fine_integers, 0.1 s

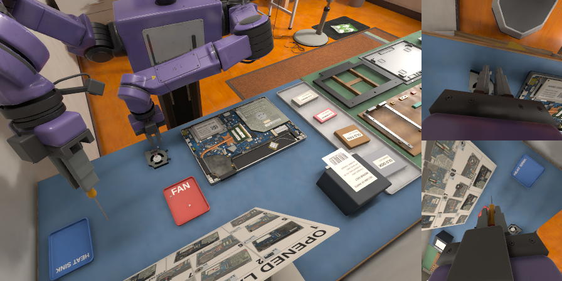R 605 -261 1068, 30 0 -95, -59 -78 -19, 16. L 349 -155 829, 0 0 -100, -17 99 0, 15. Base. Camera 846 -97 1390, -60 16 -78, 31 95 -4
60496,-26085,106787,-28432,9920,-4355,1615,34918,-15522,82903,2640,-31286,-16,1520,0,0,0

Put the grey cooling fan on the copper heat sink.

60505,-26084,106790,-28432,9920,-4354,39,34922,-15547,81355,2723,-31268,-1,1520,1,4,-1
